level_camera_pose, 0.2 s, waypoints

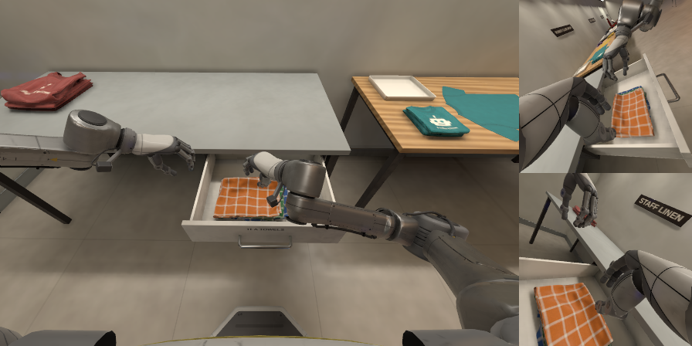R -16 493 411, -23 93 29, -60 -37 71, 37, tips 14 24 134, 25 77 135, 7 77 135, -11 78 131. L -241 445 405, 20 98 9, -90 22 -37, 37, tips 14 -24 135, 25 -77 136, 7 -77 135, -12 -77 131. Base. Head 0 49. Camera 1364, 0 75 66, 100 0 0
R496623353477593529440463571037t500500500i500500500m500500500r500500500 L440611351520598509410522463037t500500500i500500500m500500500r500500500 B500500500 E500500

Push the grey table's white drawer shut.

R499625344479591536450458576036 L437610351521597510411523460037t501500500m500499500
